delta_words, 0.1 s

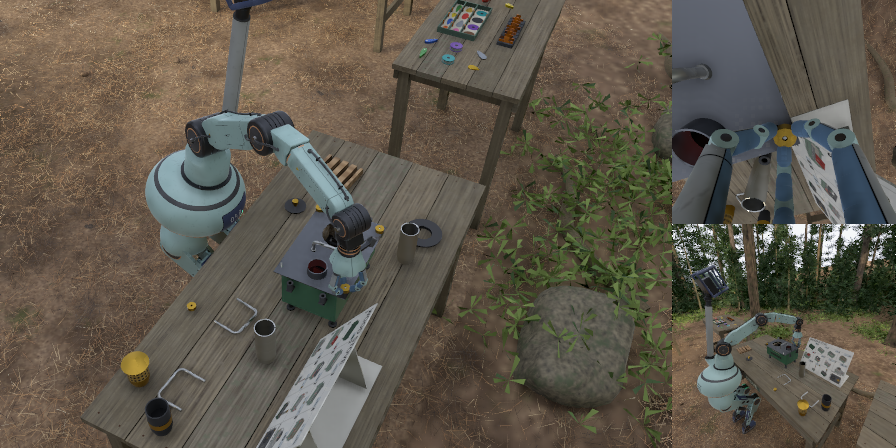R 89 1383 1118, 0 100 1, 25 1 -97, 21, tips 0 -17 146, 17 8 146, -17 10 146. Base. Camera 1575, 3 71 70, 100 -5 0

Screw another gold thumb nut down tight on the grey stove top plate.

R up 1 near 1 cw 27 close 14t500512494i483493491m514491492 B500500500
